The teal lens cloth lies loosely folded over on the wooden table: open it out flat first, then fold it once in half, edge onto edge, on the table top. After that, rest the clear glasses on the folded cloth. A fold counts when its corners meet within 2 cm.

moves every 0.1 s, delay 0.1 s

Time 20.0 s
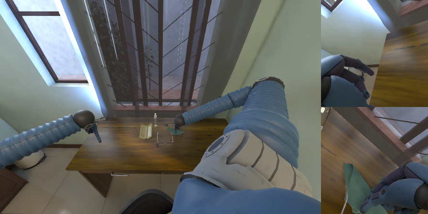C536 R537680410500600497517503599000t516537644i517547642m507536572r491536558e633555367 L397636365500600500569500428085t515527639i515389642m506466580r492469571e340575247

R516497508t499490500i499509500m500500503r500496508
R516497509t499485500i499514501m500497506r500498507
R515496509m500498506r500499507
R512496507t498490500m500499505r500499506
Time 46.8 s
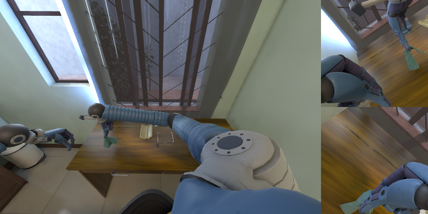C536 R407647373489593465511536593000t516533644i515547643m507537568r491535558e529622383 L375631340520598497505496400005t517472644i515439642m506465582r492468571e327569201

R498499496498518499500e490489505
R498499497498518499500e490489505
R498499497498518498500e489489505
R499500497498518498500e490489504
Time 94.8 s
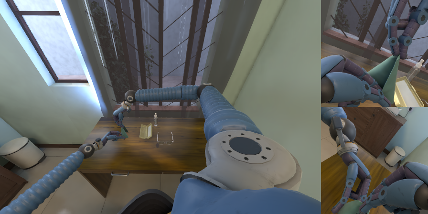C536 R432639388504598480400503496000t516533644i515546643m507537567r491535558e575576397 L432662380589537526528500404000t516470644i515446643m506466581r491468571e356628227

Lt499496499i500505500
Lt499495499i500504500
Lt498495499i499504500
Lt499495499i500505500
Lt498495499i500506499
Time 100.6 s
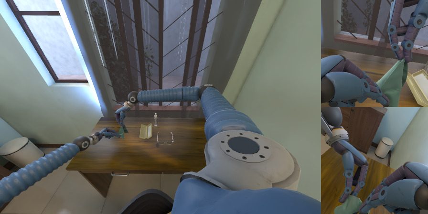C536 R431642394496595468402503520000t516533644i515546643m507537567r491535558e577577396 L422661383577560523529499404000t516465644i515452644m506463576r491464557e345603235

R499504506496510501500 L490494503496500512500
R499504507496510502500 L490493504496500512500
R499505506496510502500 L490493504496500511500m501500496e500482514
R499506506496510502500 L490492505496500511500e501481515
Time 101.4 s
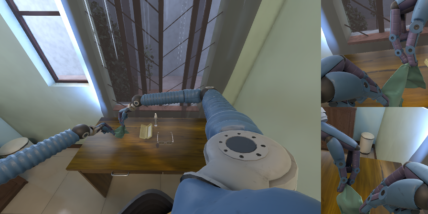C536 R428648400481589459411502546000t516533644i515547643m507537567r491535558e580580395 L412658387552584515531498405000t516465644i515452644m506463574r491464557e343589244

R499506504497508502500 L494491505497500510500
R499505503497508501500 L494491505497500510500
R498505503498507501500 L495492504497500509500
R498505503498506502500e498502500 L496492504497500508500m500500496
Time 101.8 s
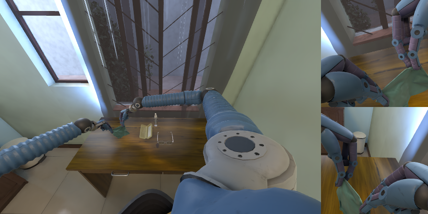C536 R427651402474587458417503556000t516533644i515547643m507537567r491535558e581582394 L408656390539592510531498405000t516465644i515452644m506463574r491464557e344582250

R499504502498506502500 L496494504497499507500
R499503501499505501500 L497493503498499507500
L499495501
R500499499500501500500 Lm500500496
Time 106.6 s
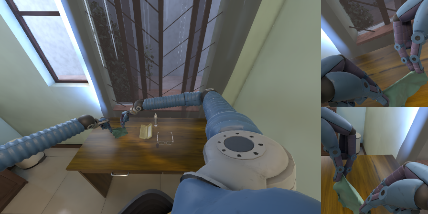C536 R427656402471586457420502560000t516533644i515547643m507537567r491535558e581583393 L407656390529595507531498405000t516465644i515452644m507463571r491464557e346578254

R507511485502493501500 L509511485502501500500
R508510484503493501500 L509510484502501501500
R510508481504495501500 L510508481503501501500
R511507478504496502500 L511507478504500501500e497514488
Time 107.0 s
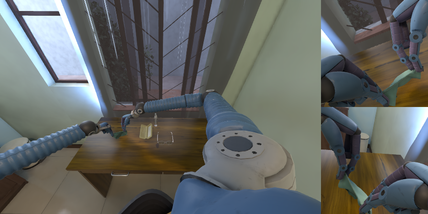C536 R431661397474587458414499552000t516533644i515547643m507537567r491535558e583585393 L410661384528596509530500405000t516465644i515452644m507463571r491464557e344582250

R513507477504497502500 L512507477504500501500e497514487
R513507477504497502500 L513508477504500501500e498517486
R512508477504498502500 L513509477504500501500e499519486
R512511477504499502500 L512512478504501501500
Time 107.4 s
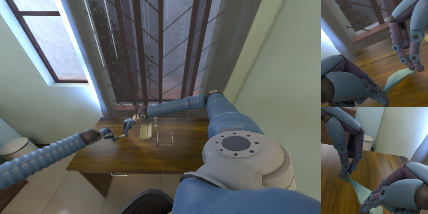C536 R436665388474589462412494547000t516533644i515547643m507537567r491535558e588585391 L415665376526595515530506405000t516465644i515452644m507463571r491464557e342588243

R512514479504500502500 L511514478504500501500
R511514479503500502500 L512514479503500501500
R511514479503501502500 L511515480503500501500
R511514480504501503500 L510514480504500501500e503521486
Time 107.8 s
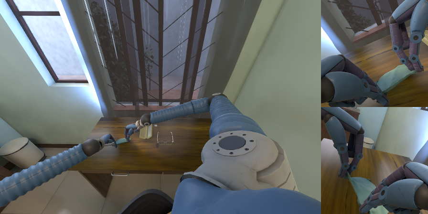C536 R440671380471590467412489546000t516533644i515547643m507537567r491535558e593589388 L420671367525595520530512405000t516465644i515452644m507463571r491464557e342598236

R512515480505501503500 L511515480504500501500e503521485
R511514480505501502500 L511514481504501501500e504521485
R510512481504502502500 L509513482504501500500e504520485
R509510483504502502500 L509511483504501500500
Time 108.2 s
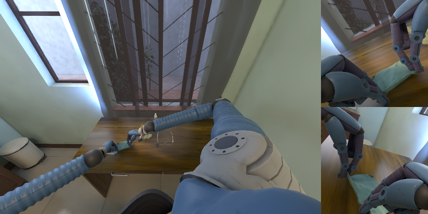C536 R445678372467591473413483546000t516533644i515547643m507537567r491535558e599595383 L425678360523594525529518406000t516465644i515452643m507463571r491464557e343607229

R509509484503501501500 L508509485503500501500
R508506486503500501500 L507506486502499501500
R507504488502501501500 L506504488502499500500
R505503489502501501500 L505503490
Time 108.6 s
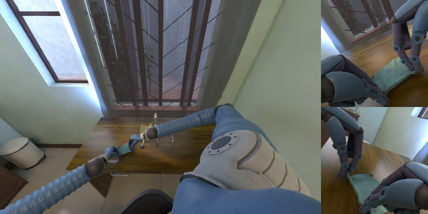C536 R448682366465591478414478547000t516533644i515547643m507537567r491535558e603601378 L428682354523593529529522407000t516465644i515452643m507463571r491464557e344614223

R503501493 L503501493501500500500
hold
R500499499
hold
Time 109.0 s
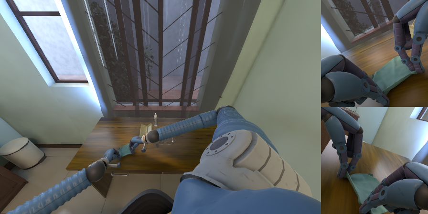C536 R450683364464591480415477547000t516533644i515547643m507537567r491535558e605603376 L429683351522593530529523407000t516465644i515452643m507463571r491464557e345616220

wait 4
Ri503484492 Lt500482498m500500497
Rt500512499i502491494m500499502r500499502 Lt499489499i502512493m500501499r500502503
Rt499499501i501503498m500499504r500497507 Lt499502501i501498497m500502504r500504508
Rt499491501i500512500m500498507r500498509 Lt498511501i500489499m500501504r500502509
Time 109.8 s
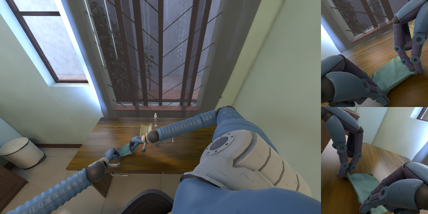C536 R450683364464591480415477547000t516533644i515547643m507537567r491535558e605603376 L429683351522593530529523407000t516465644i515452643m506463571r491464558e345616220

Rt498488500i499513500m500498511r500499508 Lt498513501i500488499m500503506r500501508
Ri499511501r500499506 Lt498512500i500489501m500502505r500501506
Rt498496500i500504500 Lt498506500i500496500
Rm500499504 Lt499502500
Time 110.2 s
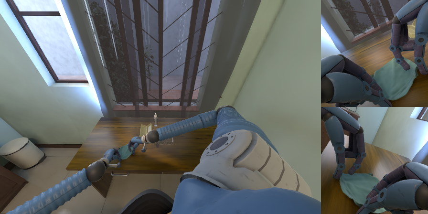C536 R450683364464591480415477547008t516524644i515560642m506534576r491533568e605603376 L429683351522593530529523407007t516476645i515440642m506467577r491468568e345616220

Ri500499500m500500503 Lt499500500i500501500m500499502
hold
Rt499500499m500501504
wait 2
R500493498 L501490498e498494504
R501487498t499498499 L501482497e495488505
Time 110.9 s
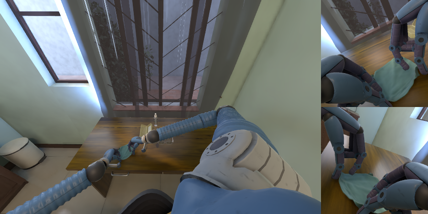C536 R450683364464591480415477547007t516525644i515560642m506534579r491532570e605603376 L429683351522593530529523407008t516477645i515440642m506467578r491468570e345616220

R501482498 L499480497499503500500e492482505
R501482497 L497484497497506499500
R499487498500499497500m500500502 L495487498495509498500
R498492499501498494500e489489511 L494490498494513498500
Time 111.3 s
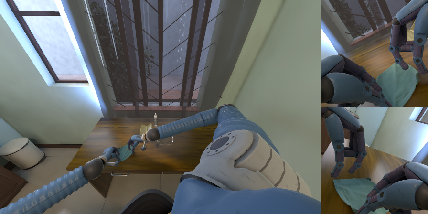C536 R450678363464591480415477547007t517526644i515560642m506535579r491532570e606600377 L429677350524593528525521406008t516477645i515440642m506467578r491468570e342609222

R497494499502497492500 L493491499493515497500
R498494499502497490500m500500502 L492490499493515497500
R498494499502497489500 L493490498492516497500t499500499m500499503e491436529
R497494500502497489500 L493491498492516496500e497427538
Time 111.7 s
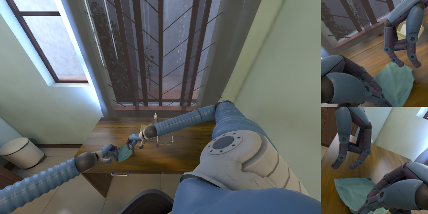C536 R450676363475595481411486544007t517526644i515560642m506534580r491532570e601596382 L427674349531594513506512401008t516477645i515440642m506467578r491468570e336591228

R497495499502497490500 L493491499493514497500e502428538
R498495499502497492500t499497498 L493492499493513497500t499502499m500499503e510431541
R498495499502497493500m500500502 L494493498494511498500m500499503e514437539
R499496499501498494500 L494493500496509499500e513458529
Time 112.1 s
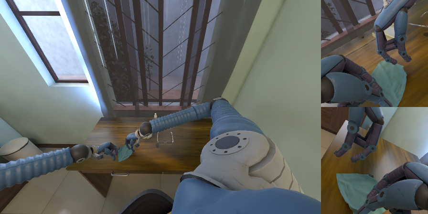C536 R450674364490598482408497540006t517526644i515560642m506534580r491532570e595594385 L425671348537593495485501401006t517474644i515440642m506467579r491468570e336562242

R499497498501499495500 L496495499496508499500e506488512
R498496499501499496500 L499495498497506498500e500508500
R498497499501499497500 L499496497498504499500e497518494
Le498516496
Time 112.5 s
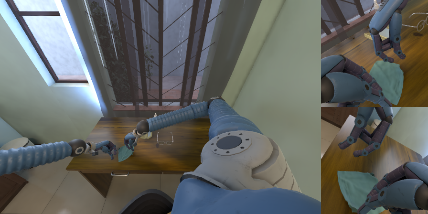C536 R449674364497599484407504538004t517529644i515560642m506534581r491532570e591594387 L422669348537592486474496404006t517474644i515440642m506466580r491468570e339552247

L501497499e499509498
Le500506500
Lm500499502e500505500
L500499499500501499500e500505500
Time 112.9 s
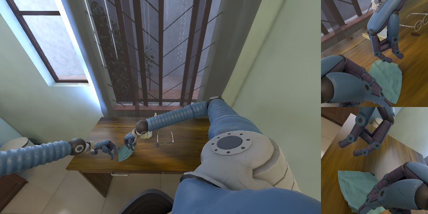C536 R450673364499599484407505537004t517529644i515560642m506534581r491532570e591594387 L423668347537592485472495404006t517474644i515440642m506466580r491468570e338554246

Le500505500
L500498499500500500500
Rt499498498 Lt499504498e500504500
R500499498500500501500t499499498i500496500 L500499504500500502500
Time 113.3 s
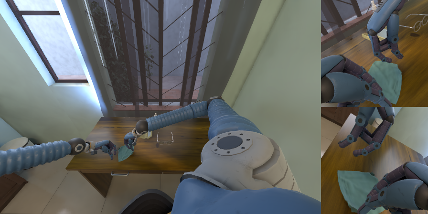C536 R449673364499599484407505537004t517529644i515560642m506534581r491532570e591594387 L423668347538591484471495404006t517474644i515440642m506466580r491468570e338554246

R499501498501500503500i500495500 L498501512499499504500
R498503499502501504500i500498500 L497503524499499507500m500500502
R498505499503501505500t498495499i500497500 L497505532498499510500
R497506498503501506500e501504497 L496505535498499512500e526493540
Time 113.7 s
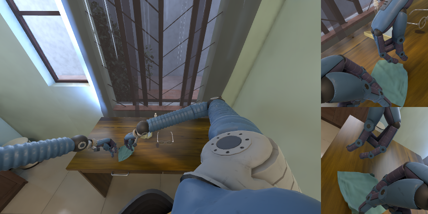C536 R449674364495599485407501538000t518533644i515557642m506534581r491532570e592595387 L422670353533593484473493404004t517471644i515440642m506466581r491468570e342552253

R497506497503501507500e504507495 L495505535498499512500e522507532
R497505497503500507500 L495509527498500509500e515524521
R498506496502500505500 L497514517499500506500e508533510
R498505498501500503500 L498516508e504535503
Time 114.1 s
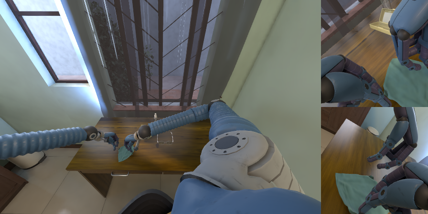C536 R447678363486598489408491538000t517532644i515556642m506534581r491532570e593598384 L419674367518596480475485404004t517471644i515440642m506466581r491468570e350554265

R499506498t498495500 L499516502e500535496
R500504499 L499511499t498506499e500527496
Le501515499
R500498500
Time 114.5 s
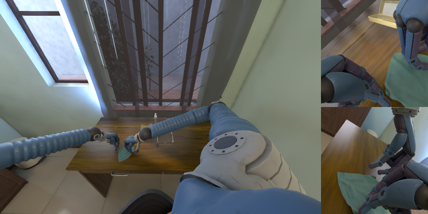C536 R446681363484598490408488538000t517530644i515555642m506534582r491532570e594600383 L418681370516597480476484404004t517472644i515440642m506466581r491468570e350566264

Rm501501500
L501498499
L502499499
R501499498501501500500 L504500498
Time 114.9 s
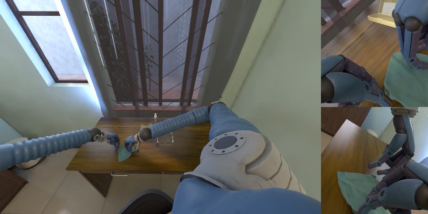C536 R446681363483598490408488538001t517529644i515555642m507534582r491532570e594600383 L418681370516597480476484404005t517473644i515440642m506466581r491468570e350567264

Rm500500501 L506500497e503506503
R501500498t499498499 L506500497e501512499
R499501499 L504501498e501516498
R497502500m500501500 L501502498500500501500e501518497
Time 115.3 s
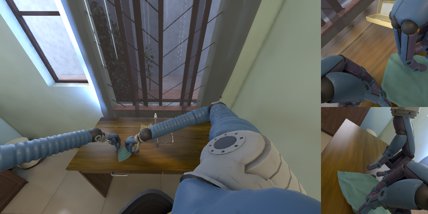C536 R447681363483598491409488539000t517529644i515555642m507534582r491532570e594601383 L420681370516597480476484404005t517473644i515440642m506466581r491468570e350568264

R495502501t498497500m500500499 L500501499
R494503501 L500501499
R495503501t498497500 L500502498m500499500
R496502500m500500499 L500502498
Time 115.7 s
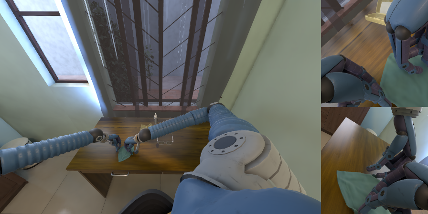C536 R445683364483598491409488539000t517529644i515555642m507534581r491532570e592602383 L421683370515597480476484404005t517473644i515440642m506466581r491468570e350573263

R497500499 L500501499
R499499499 L500500499
Lt498504500m501500500
hold
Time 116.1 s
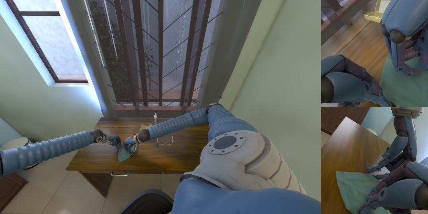C536 R444684364483598491409488539000t516529644i515555642m507534581r491532570e591603383 L421684370515597480476484404005t517473644i515440642m506465581r491468570e350574263

hold
R500499499
L500499498501500499500
R499500499500499500500 L501500498
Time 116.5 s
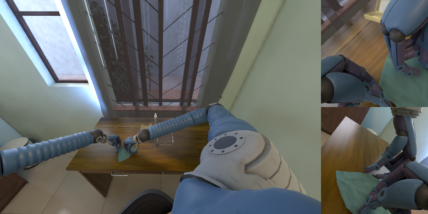C536 R444685364483598491409488539000t516529644i515555642m507534581r491532570e591603383 L420684370515597480476484404008t516475644i515440642m507466581r491468570e350574263

R499500498 L501501498
R501500498500500500500t498499500 L499501499
R503500498t498498500 L498501499
R505500497t498498500 L496501500
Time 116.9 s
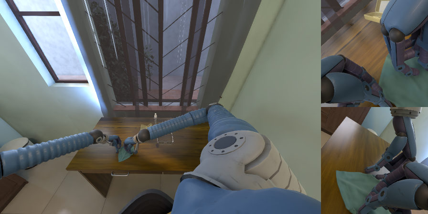C536 R444685364483598491408488538000t516530644i515555642m507534581r491532570e591603383 L420685370516597481475485404007t516475644i515441641m507466581r491468570e350575262

R507500496t497497500 L494501501
R508501495 L492501501
R509501494t497496500 L491501501i499496502
R510501494t497495500 L491501501
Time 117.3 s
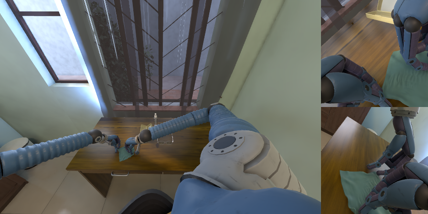C536 R446685363483598491408488538000t516531644i515555642m506534581r491532570e593602383 L418685371516597481475485404006t516475644i516443641m507466581r491468570e350575262

R510501495t497494500 L491501501i499495502
R509501495t497492500 L492502501i498494502
R507502496 L493502501i498493503
R505502497t497493499 L495502500i498492503
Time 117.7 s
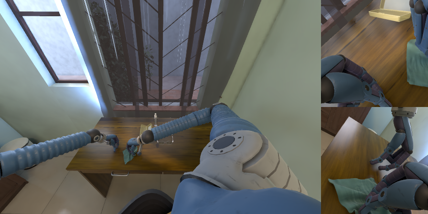C536 R450685362483598491409488538000t515530644i515555642m506534581r491532570e596601382 L415685372516597481475485404006t516475644i515444641m507466581r491468570e349576261

hold
Rt496493499 Li499491503
Lm500500501
Lt499502499i498490503
R501498498t496490500i499504500 L499497498i498489503
R501493498t496487500i499505500 L499489498
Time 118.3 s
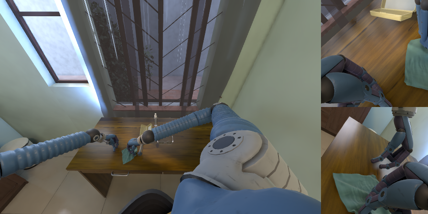C536 R450685362483598491409488539001t515528644i515555642m506534581r491532570e597601382 L414685372516597481475485404005t516475644i515443642m507466581r491468570e349576261

R500487498t497488499i500504500 L501482496i499491502m499499501
R500481498t499497500i500502500 L503477492500500498500i501502499
R501481498500500499500t500501500 L504477484501500496500i501507498e490493487
R502485498499500498500t501502500 L506482474501501493500e486497479
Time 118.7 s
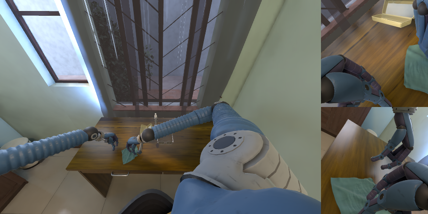C536 R451679361483598491408488539010t514521644i515560642m506532581r491532570e598599382 L415678370518597481475486404009t516474644i515434644m506466581r491468570e347573259

R502489499498499495500 L508487468501501491500i500505499
R503492500497499493500 L508489467501500491500
R503493500497499492500t499499499m500501500 L508489468501500491500
R503495500498499493500t499499499 L508490469501501492500e488508473
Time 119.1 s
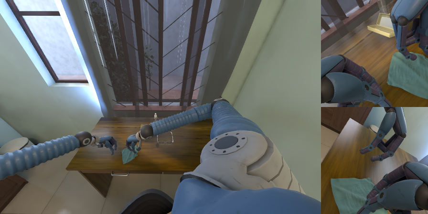C536 R453675361491599487408497538008t516524644i515560642m506533581r491532570e597595384 L419672357529594483473491404007t516474644i515439643m506466581r491468570e341572248

R502496500498500494500 L507491474501501493500e491506478
R502496499498500496500t499497499 L506493481501500494500
R502496499 L504495488
R501498499500500499500m500501500
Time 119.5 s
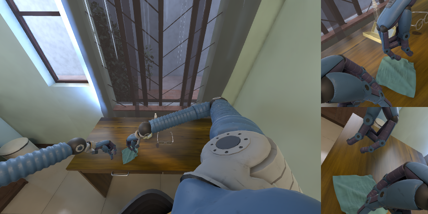C536 R454674362498599484407504537005t516527644i515560642m506534581r491532570e595594386 L422670348537591484472495404007t516474644i515439643m506466581r491468570e336574237

hold
hold
R501499499500499500500 L501500498
R503501498500498500500m499501501 L507503497501501500500
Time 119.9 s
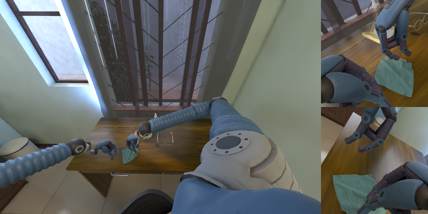C536 R454674362499599484407505537005t516527644i515560642m506534582r491532570e594594386 L422670347538591484472495404007t516474644i515439643m506466581r491468570e336575236

R505504497501497500500 L514507497501501501500
R506507496501496501500t499496498 L519510497502501502500
R507508496500495501500 L521511497502500503500
R506508497500495501500 L522512497502500502500
